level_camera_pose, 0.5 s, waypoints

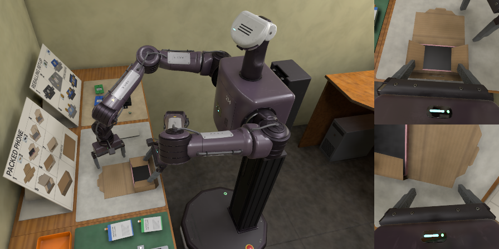R -296 980 820, 2 100 1, -83 3 -55, 110. L -124 969 768, -56 81 -16, -26 2 97, 110. Base. Camera 1006, 3 67 74, 100 -5 0
R426745455502600501417503445110 L469742442444581484474502597110 B500500500

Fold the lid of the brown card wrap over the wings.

R426747455502600501418503442110 L469743442445582484474502597110
